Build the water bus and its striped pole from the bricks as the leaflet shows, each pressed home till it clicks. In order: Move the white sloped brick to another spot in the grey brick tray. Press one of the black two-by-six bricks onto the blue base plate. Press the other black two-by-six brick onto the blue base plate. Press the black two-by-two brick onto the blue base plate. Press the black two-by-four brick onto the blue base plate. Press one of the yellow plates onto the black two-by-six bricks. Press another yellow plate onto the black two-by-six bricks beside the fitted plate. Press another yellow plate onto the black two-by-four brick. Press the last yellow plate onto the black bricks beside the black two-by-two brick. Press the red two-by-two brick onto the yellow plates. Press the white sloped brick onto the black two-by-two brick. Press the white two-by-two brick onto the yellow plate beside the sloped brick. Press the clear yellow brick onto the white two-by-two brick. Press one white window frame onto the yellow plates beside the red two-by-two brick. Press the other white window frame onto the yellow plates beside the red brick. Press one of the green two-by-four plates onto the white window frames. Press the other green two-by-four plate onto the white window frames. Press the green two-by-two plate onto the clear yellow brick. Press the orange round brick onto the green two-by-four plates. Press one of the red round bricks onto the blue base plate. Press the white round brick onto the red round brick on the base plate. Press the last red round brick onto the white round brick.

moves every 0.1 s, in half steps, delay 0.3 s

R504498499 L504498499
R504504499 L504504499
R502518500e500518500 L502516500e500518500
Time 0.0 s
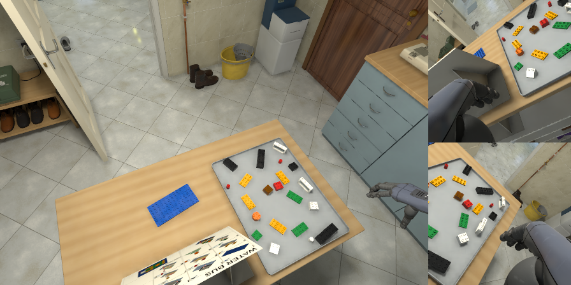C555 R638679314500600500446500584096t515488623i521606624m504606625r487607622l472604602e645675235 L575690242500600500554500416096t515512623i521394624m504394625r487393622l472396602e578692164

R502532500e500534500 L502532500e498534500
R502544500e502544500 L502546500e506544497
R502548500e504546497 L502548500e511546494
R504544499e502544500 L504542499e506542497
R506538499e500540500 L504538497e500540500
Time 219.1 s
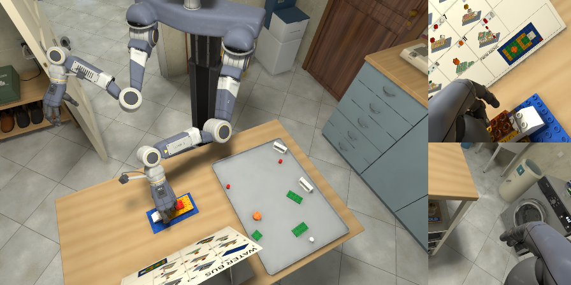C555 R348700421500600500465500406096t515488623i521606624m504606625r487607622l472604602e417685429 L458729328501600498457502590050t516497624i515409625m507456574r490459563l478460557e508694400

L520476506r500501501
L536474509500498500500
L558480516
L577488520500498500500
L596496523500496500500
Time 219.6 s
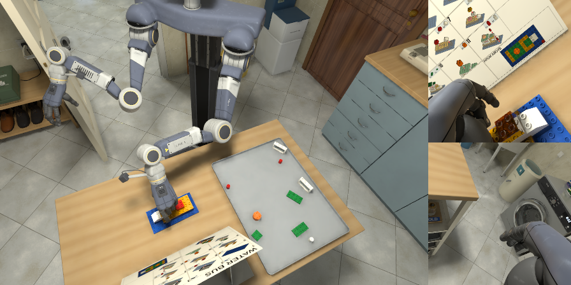C555 R348700421500600500465500406096t515488623i521606624m504606625r487607622l472604602e417685429 L459726328501600498457502590050t515498624i515408625m507456574r490460566l479461559e509695399

L606498525500496500500
L609500526502496500500e567534534
L609500526502496500500e562530537
L609500526500496500500e555530543
L609500526500494500500e549528546
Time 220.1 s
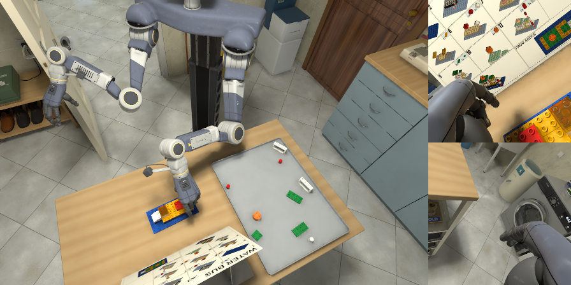C555 R348700421500600500465500406096t515488623i521606624m504606625r487607622l472604602e417685429 L481723333500600497454502589050t515498624i515408625m507456574r490460566l479461560e524704405

L609500526
L609500526502496500500
L609498526502496500500
L607498529502496498500
L609500528502496498500
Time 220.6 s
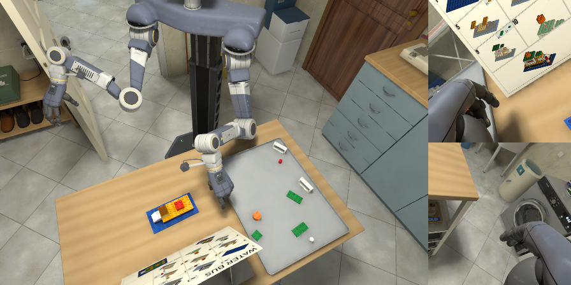C555 R349700421500600500465500406096t515488623i521606624m504606625r487607622l472604602e417685429 L511723340500600498451502587050t515498624i515408625m507456574r490460566l479461560e540712418

L609500526500496500500e524510540
L609500526500494500500
L609500526
L607500527500496500500
L607498527500496500500
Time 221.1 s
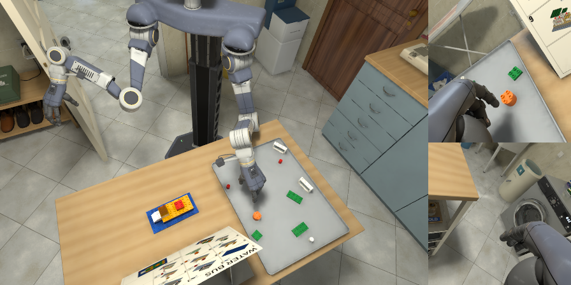C555 R349700421500600500465500406096t515488623i521606624m504606625r487607622l472604602e417685429 L542723347500600499448501585050t515498624i515408625m507456574r490460566l479461560e547717431

L609498528500496500500
L609498528500494500500e527494513
L607500527e530490511
L605500527502496498500e530488507
L596502525500496498500
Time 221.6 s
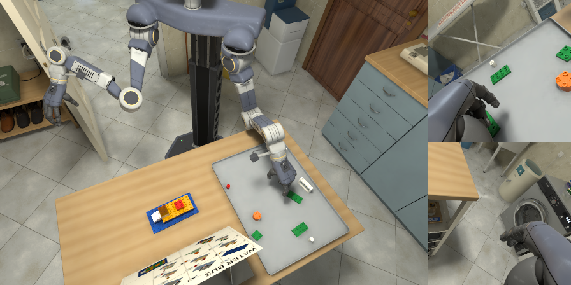C555 R349700421500600500465500406096t515488623i521606624m504606625r487607622l472604602e417685429 L572723354500600499444500583050t515498624i515408625m507456574r490460566l479461560e551718439

L581506521500496500500
L562512517
L543520512
L524520508
L509516504
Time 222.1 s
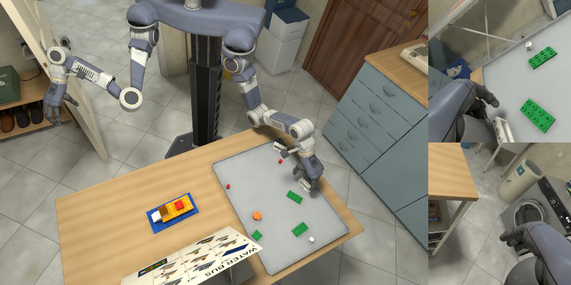C555 R349700421500600500465500406096t515488623i521606624m504606625r487607622l472604602e417685429 L599724360500600500441500581050t515498624i515408625m507456574r490460566l479461560e558716441

hold
hold
hold
hold
hold
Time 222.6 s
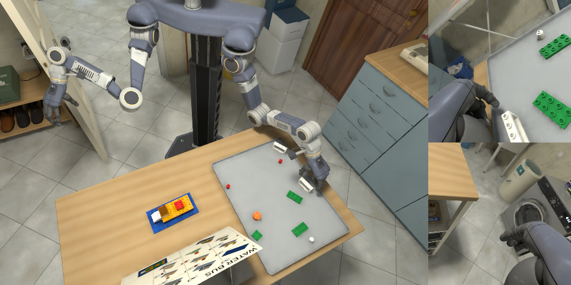C555 R349700421500600500465500406096t515488623i521606624m504606625r487607622l472604602e417685429 L606729361500600500441500580050t515498624i515408625m507456574r490460566l479461560e559716442

L496498501
hold
hold
hold
L499506504
L499512504
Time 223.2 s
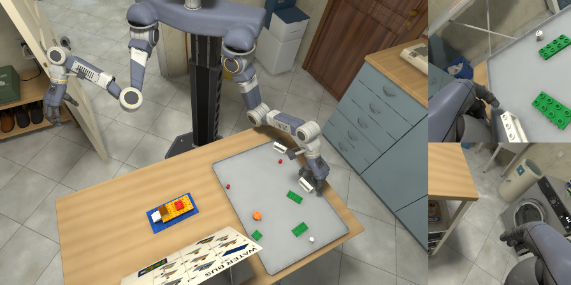C555 R349700421500600500465500406096t515488623i521606624m504606625r487607622l472604602e417685429 L605729361500600500441500580050t515498624i515408625m507456574r490460566l479461560e559716442

L499520504
L498524502
L498522502
L498516502
L500510502
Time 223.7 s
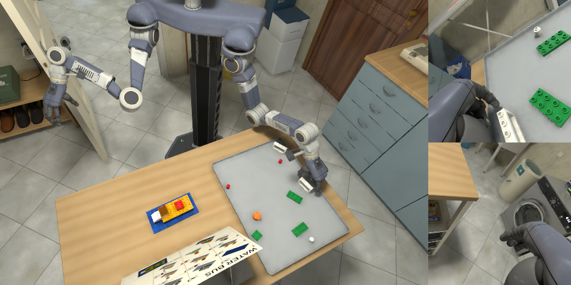C555 R349700421500600500465500406096t515488623i521606624m504606625r487607622l472604602e417685429 L605732362500600500441500580050t515498624i515408625m507456574r490460566l479461560e557717443

L500506502
hold
hold
hold
Lt500497497i500505495
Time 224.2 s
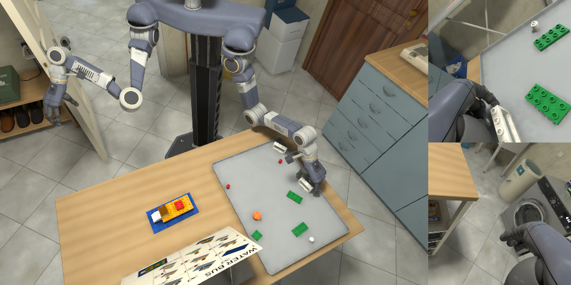C555 R349700421500600500465500406096t515488623i521606624m504606625r487607622l472604602e417685429 L605736362500600500441500580050t515498624i515408625m507456574r490460566l479461560e555718444

Lt500496495
Lt500495492i500505492
Lt500497494i500504493
Lt500494491i500504493
Lt500492497i501504501
Lt501483499i502515501m500500497r500500498l500500498
Lt501476499i503527497r500500497
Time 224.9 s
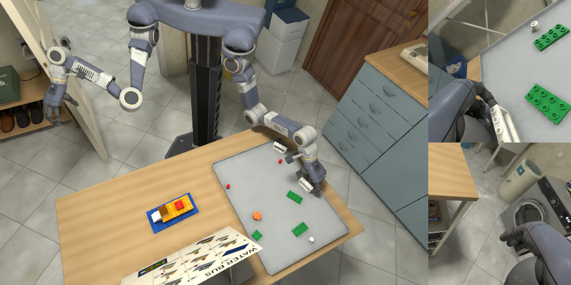C555 R349700421500600500465500406096t515488623i521606624m504606625r487607622l472604602e417685429 L605736362500600500441500580041t515492617i515415617m507456574r490460566l479461560e555718444

L498494502t503473497i504531493m500500497l501500497
L498486502t503472493i504530491m500500497r500500497
L490476500500504500500m500500497r500500497l501499498
L475468499500508500500m500500497r500500497l500500498
L454468494500516500500m500500497r500500497l500500498
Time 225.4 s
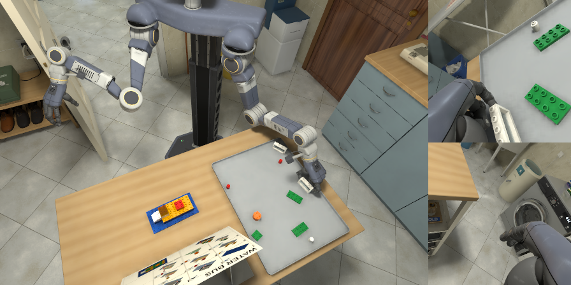C555 R349700421500600500465500406096t515488623i521606624m504606625r487607622l472604602e417685429 L605736362500600500441500580037t515489616i515417618m507456571r490460564l479461557e555718444

L431472491500524500500e496502503
L412480488500530500500m500500497r500499497l500499498e491504506
L402486488500534500500e486508503
L398490487500538500500m500500497l500499498
L398490487500538502500
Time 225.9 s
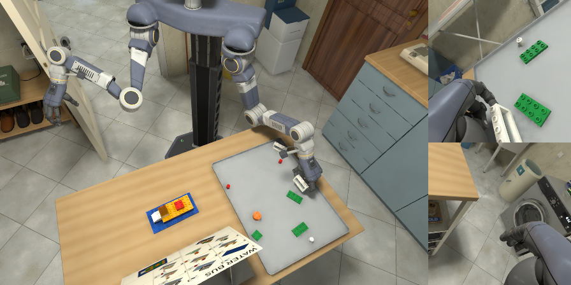C555 R349700421500600500465500406096t515488623i521606624m504606625r487607622l472604602e417685429 L595729360500600500451500587037t515489616i516417618m507456567r490460560l479460554e556718443

L400490486500538502500m500499498r499499499l500499498
L400492486500536500500
L397490485500536500500
L397490485500538502500r500499499
L400490486500538502500e505492481
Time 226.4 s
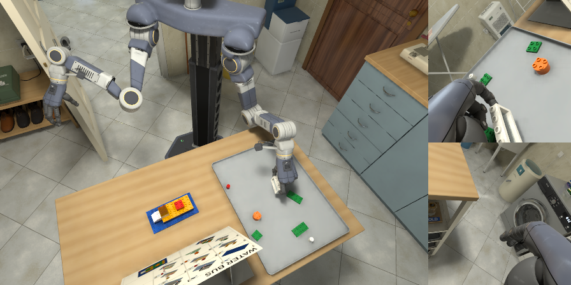C555 R349700421500600500465500406096t515488623i521606624m504606625r487607622l472604602e417685429 L568726356500600500483500599037t515489616i516417618m507456563r490459557l478459552e552719443

L400490486498536500500e506490477
L399490484498536500500
L399490484500536502500
L398492487500538502500
L398490487500538500500
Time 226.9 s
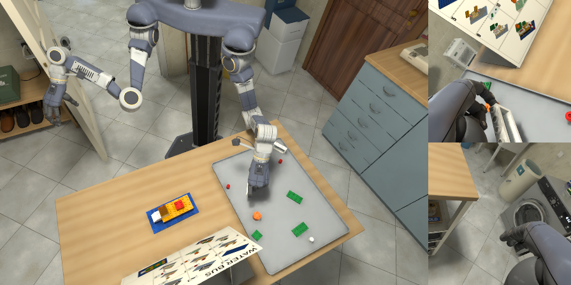C555 R349700421500600500465500406096t515488623i521606624m504606625r487607622l472604602e417685429 L539723351500600500519500598037t515489616i516417618m507455563r490458556l478458551e551718438

L400490486500536500500
L400490486498536502500t504472494r500499500
L400490486498536502500e492472447
L400490486500536500500
L402490486500536500500
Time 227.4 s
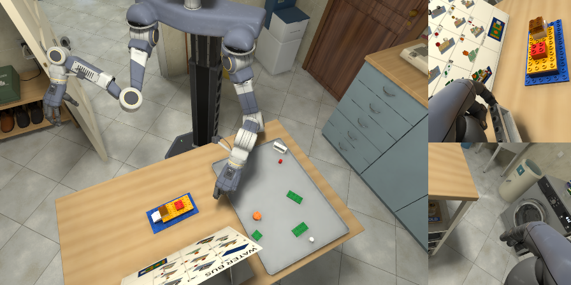C555 R349700421500600500465500406096t515488623i521606624m504606625r487607622l472604602e417685429 L511721347501600501552499586037t515489616i516417618m507455563r490458556l478458551e551714426

L404490486498536502500
L412494488498532502500
L425498490498526502500
L442504493498520500500
L458514496500516500500
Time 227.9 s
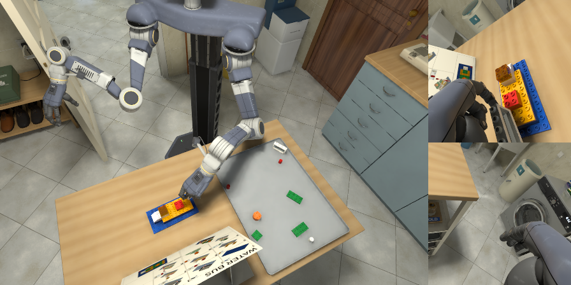C555 R349700421500600500465500406096t515488623i521606624m504606625r487607622l472604602e417685429 L483719342501600500578499562038t516489616i516417618m507455563r490457556l478458551e545705410

L475520499500510502500
L492518500
L500510502
hold
hold
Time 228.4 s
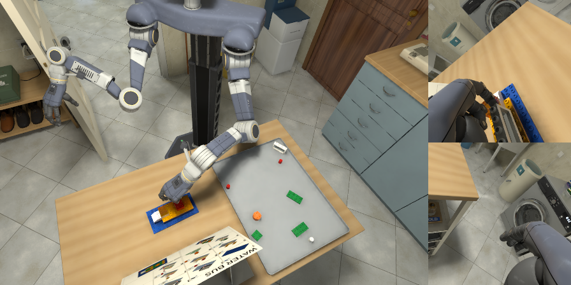C555 R348700421500600500465500406096t515488623i521606624m504606625r487607622l472604602e417685429 L468722340500600500588500547038t516489616i516417618m507455563r490457556l478458551e538701404

hold
hold
L502500502
L504500501
hold
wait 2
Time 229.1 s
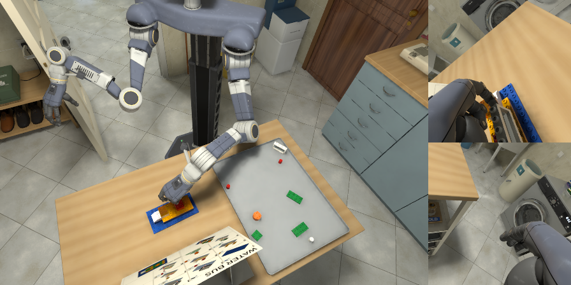C555 R348700421500600500465500406096t515488623i521606624m504606625r487607622l472604602e417685429 L468723340500600500588500547038t516489616i516417618m507455563r490457556l478458551e538702405

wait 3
L501498504489500498500
L503500506481498495500
L503508506485498497500
L501514504
L500518502
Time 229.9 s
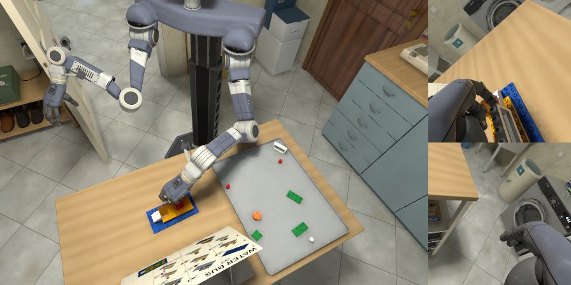C555 R349700421500600500465500406096t515488623i521606624m504606625r487607622l472604602e417685429 L469723340501600495588502547038t516489616i516417618m507455563r490457556l478458551e539702405

L502520500
L502516500
L502510502
L500510502
L500516502502500500500e504498499
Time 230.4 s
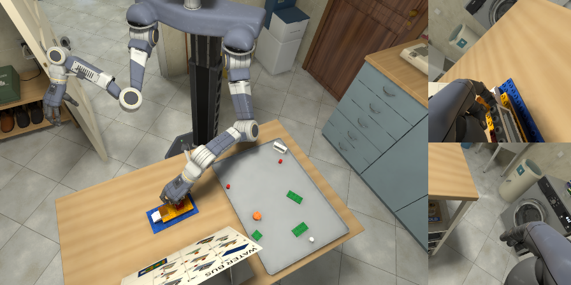C555 R348700421500600500465500406096t515488623i521606624m504606625r487607622l472604602e417685429 L469728340502600491588503548038t516489616i516417618m507455563r490457556l478458551e539706409

L501520504503500495500
L501522504505500493500
L503520504502500502500
L503516506498502509500
L503508504499500504500
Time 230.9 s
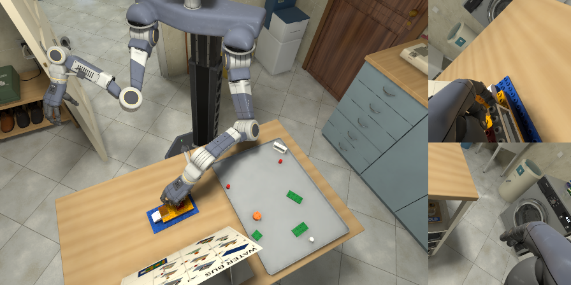C555 R349700421500600500465500406096t515488623i521606624m504606625r487607622l472604602e417685429 L469730340503600491588501548038t516489616i516418617m507455563r490457556l478458551e540706409

L500498502502500498500
L500498502
L500498502
L501498504500500500500
hold
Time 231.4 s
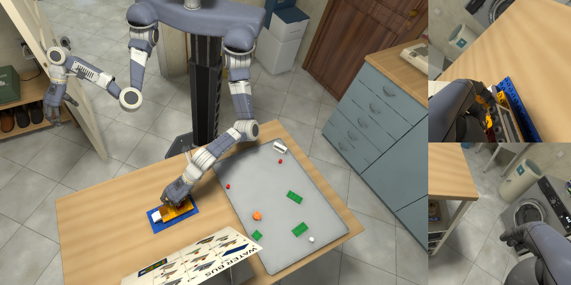C555 R348700421500600500465500406096t515488623i521606624m504606625r487607622l472604602e417685429 L469730340501600491588503548038t516489615i516418617m507455563r490457556l478458551e540706410

hold
Lt503479497i501520495
Lt501494500i500506500
Lt500501502i500499502
Lt500502504i501498504
Lt500503506i501498506
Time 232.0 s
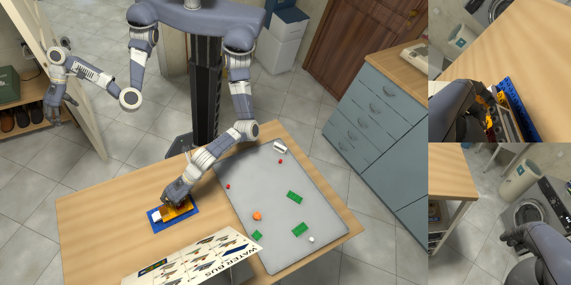C555 R349700421500600500465500406096t515488623i521606624m504606625r487607622l472604602e417685429 L469730340502600491588503547038t516490616i515417617m507455563r490457556l478458551e540706410

Lt500502506i501500506
Lt500502505i500498505m500500501
Lt500502503i499497502m500501505r500500503l500501501
Lt500502501m500502507r500501504l500502505
Li499498500m500502508r500502507l500501504
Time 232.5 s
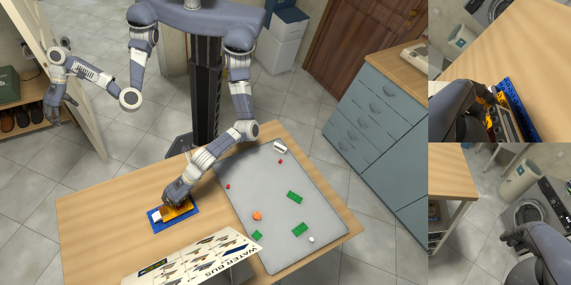C555 R348700421500600500465500406096t515488623i521606624m504606625r487607622l472604602e417685429 L469730340501600491588503547044t516494623i516414624m507455563r490457556l478458551e540706410

Lt499501500m500500506r500501504l501501506
L500496502m500499504r500500503
L500490502r500500502l501501504
L500482502m500500502r500500502l500500502
L500476502
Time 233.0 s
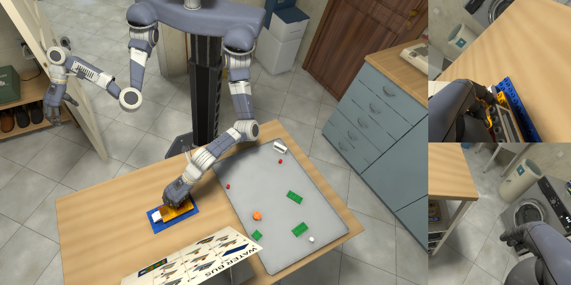C555 R349700421500600500465500406096t515488623i521606624m504606625r487607622l472604602e417685429 L469730340501600491588503548048t515496625i515410626m507457572r490459563l478460557e540706410

L500470502r500501501
L500468502r500501501
L502474502
L502484502
L500492502
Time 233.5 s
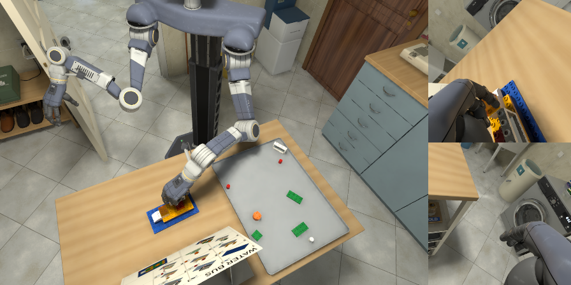C555 R349700421500600500465500406096t515488623i521606624m504606625r487607622l472604602e417685429 L469724340501600491588503548048t515496625i515410626m507457574r490459565l478461559e540704408

L500496502
hold
hold
L505490503500498500500t500501500i500499500
L512484508500494500500
L528486519500486500500
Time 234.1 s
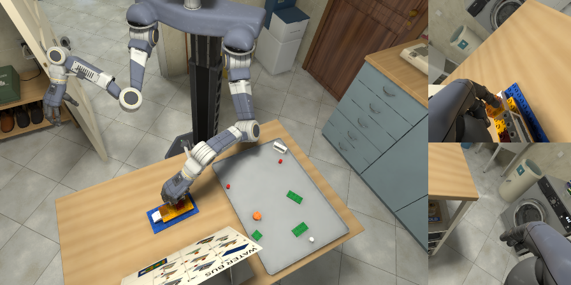C555 R349700421500600500465500406096t515488623i521606624m504606625r487607622l472604602e417685429 L469721340501600491588503547048t515496625i515410626m507457575r490459565l478461559e540703406

L546494530500478500500
L562500539502470500500
L570502546502464500500
L574502547502462502500e519534559
L574502547502462502500
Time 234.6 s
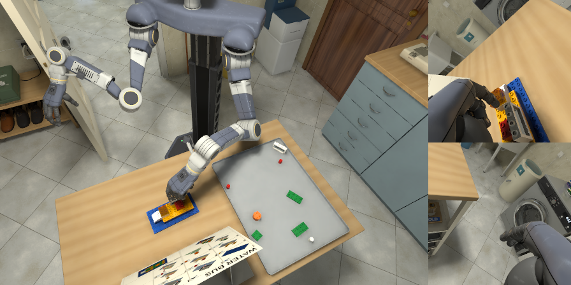C555 R348700421500600500465500406096t515488623i521606624m504606625r487607622l472604602e417685429 L475719343502600491583503556049t515497625i515409626m507457575r490459565l478461559e542706410

L574502545502462500500
L574502545502462500500
L576504547502462500500
L576504547502462500500
L574502547502462500500
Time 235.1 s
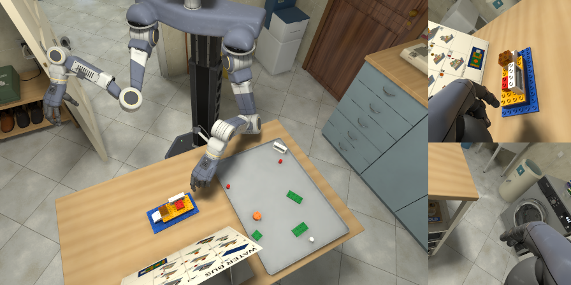C555 R349700421500600500465500406096t515488623i521606624m504606625r487607622l472604602e417685429 L495720356503600494558503582049t515497625i515409626m507457575r490459565l478461559e546716428

L574502547502462500500
L576504547502462502500
L576504547502462502500
L576504547502462500500
L574504547502462500500
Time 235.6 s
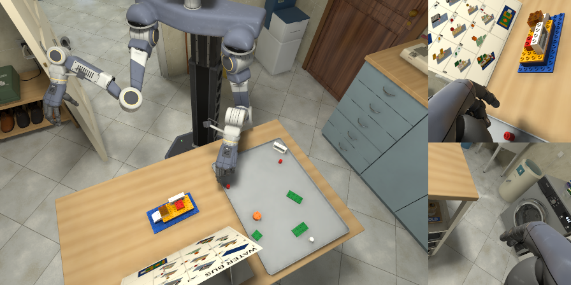C555 R349700421500600500465500406096t515488623i521606624m504606625r487607622l472604602e417685429 L516720368504600496525503597049t515497625i515409626m507457575r490460565l478461559e540723447

L574502547502462500500
L576502547502462502500
L576502547500462502500
L576502547500462500500
L574502547500462500500
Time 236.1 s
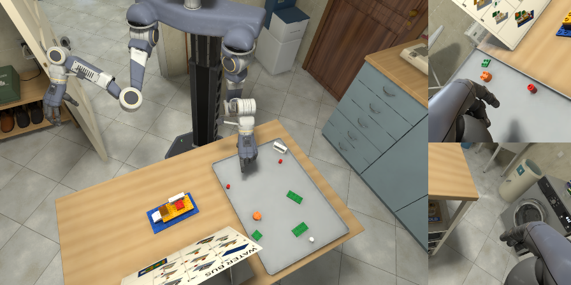C555 R348700421500600500465500406096t515488623i521606624m504606625r487607622l472604602e417685429 L536721380503600499488502599049t515497625i515409626m507457575r490460565l478461559e528725460

L574504545500462502500
L574504545500462502500
L576502547500462500500
L576502547500462500500
L574504545500464500500
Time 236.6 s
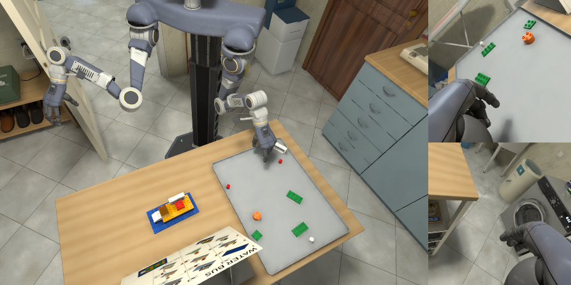C555 R348700421500600500465500406096t515488623i521606624m504606625r487607622l472604602e417685429 L557722393502600500453501588049t515497625i515409626m507457575r490460565l478461559e519725465

L567506542500468502500
L558510538500470502500
L546516530500476500500
L535522522500482498500
L519520513
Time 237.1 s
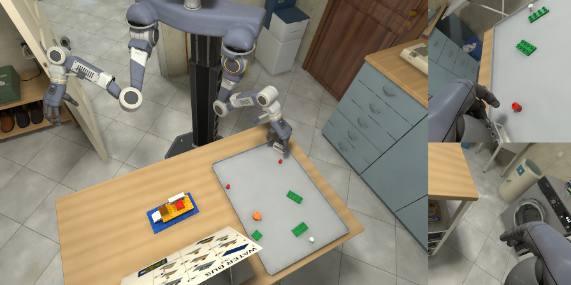C555 R349700421500600500465500406096t515488623i521606624m504606625r487607622l472604602e417685429 L577723405500600500426500567049t515497625i515409626m507457575r490460565l478461559e519725463

L507516507500496500500
hold
L500502502
hold
hold
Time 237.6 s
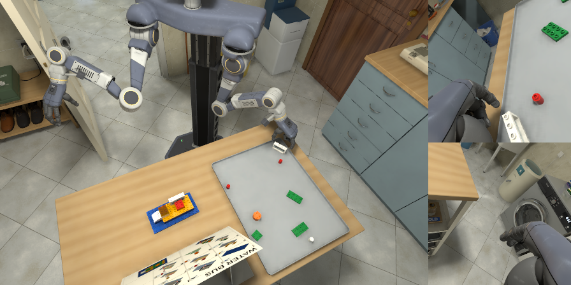C555 R349700421500600500465500406096t515488623i521606624m504606625r487607622l472604602e417685429 L585728410500600500417500556049t515497625i515409626m507457575r490460565l478461559e517725463

L500502502500502500500
L500508502500504500500
L501518504
L501526504
L500526502
L500520500
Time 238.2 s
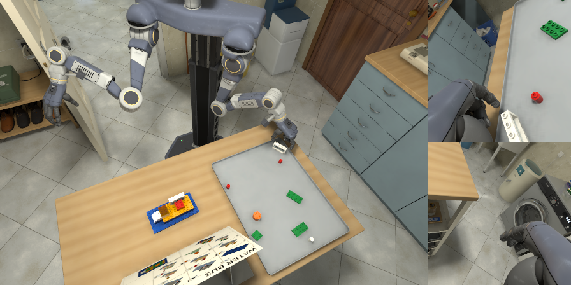C555 R349700421500600500465500406096t515488623i521606624m504606625r487607622l472604602e417685429 L585730410500600500418500557049t515497625i515409626m507457575r490460565l478461559e516725463

L500512500
L500508502
hold
hold
hold
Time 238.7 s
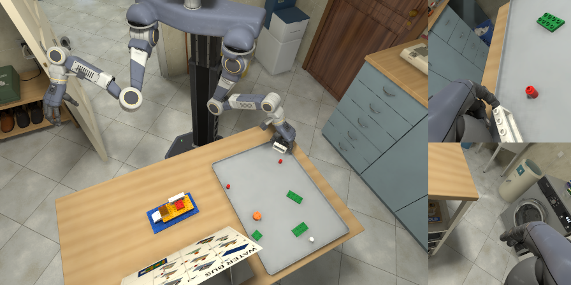C555 R348700421500600500465500406096t515488623i521606624m504606625r487607622l472604602e417685429 L585735410500600500418500557049t515497625i515409626m507457575r490460565l478461559e511724465

Lt500498498i500503496
Lt500497496
Lt500495493i500505492
Lt500496493i500504492
Lt500496493i500504492
Lt500493496i500504501
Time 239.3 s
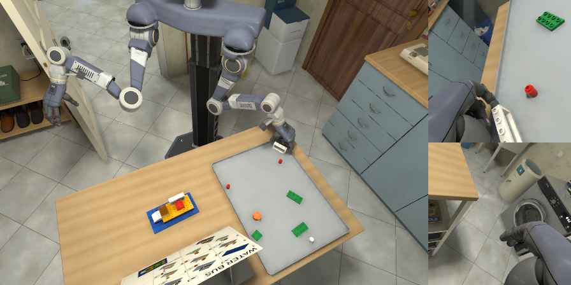C555 R349700421500600500465500406096t515488623i521606624m504606625r487607622l472604602e417685429 L585736410500600500418500557044t515494622i515413622m507457575r490460565l478461559e511724465

Lt501484500i501515502m500500497r500500498l500500498
Lt502475498i503526498r500500497
L500496502t503472496i504531492m500500497l501500497
L500488502t503472494i504530491m500500497r500500497
L493478495500504500500m500500497r500500497l501499498
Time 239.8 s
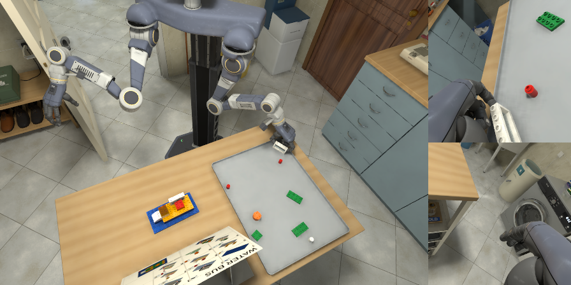C555 R349700421500600500465500406096t515488623i521606624m504606625r487607622l472604602e417685429 L585736410500600500418500557038t515489616i515416618m507457573r490459564l478461558e511724465

L479470488500512500500t502472493m500500497l501499498
L465468476500520500500m500500497r500500497l500500498
L451474465500526500500m500500497l500500498
L441482456500532500500
L434488451500536500500m500500497r500499498l500499498
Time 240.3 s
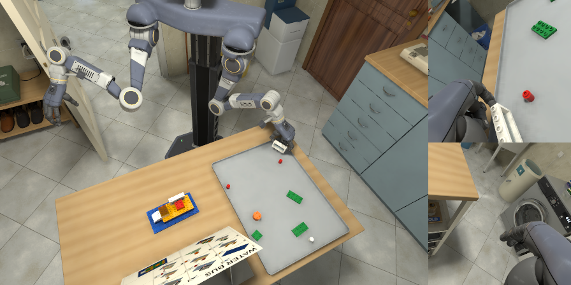C555 R349700421500600500465500406096t515488623i521606624m504606625r487607622l472604602e417685429 L582731408500600500421500562037t515489617i515417618m507457568r490459560l479460555e513724465

L432492450500536500500
L432494450500536502500
L433492449498538502500m500499498r499499499l500499499
L434492451498538500500
L432492452500538500500
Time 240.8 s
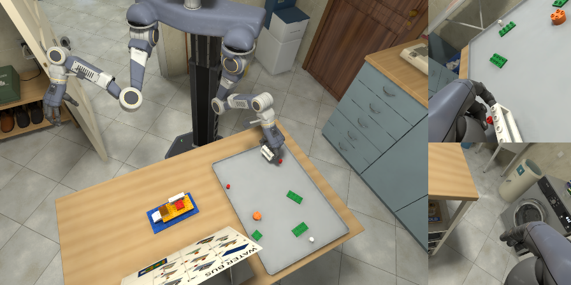C555 R348700421500600500465500406096t515488623i521606624m504606625r487607622l472604602e417685429 L564727395501600500444500583037t515489617i515417618m507457564r490459557l479459552e517724466

L432492450500538500500m500499500r500499499
L432492450498536502500
L432492450498536502500
L432492450500538500500
L432492452500538500500
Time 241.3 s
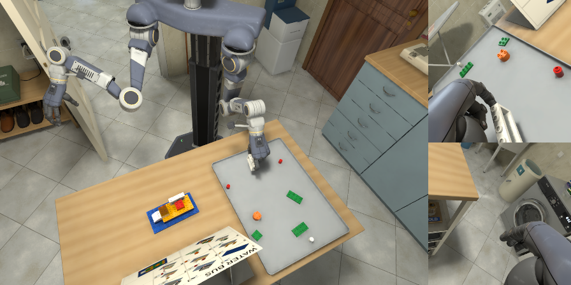C555 R349700421500600500465500406096t515488623i521606624m504606625r487607622l472604602e417685429 L545725380501600500478500598037t515489617i515417618m507455563r490458556l478458551e525725462

L432492452498538502500
L432492450498538502500
L432492450498536500500
L432492450498536500500
L432492452500538502500
